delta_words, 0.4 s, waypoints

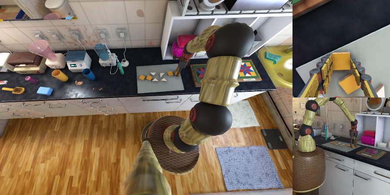R 301 776 551, 0 100 0, -31 0 -95, 44. Camera 812, 0 93 36, 100 0 0

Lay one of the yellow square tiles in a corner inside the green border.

R right 1 up 10 ccw 1 close 3
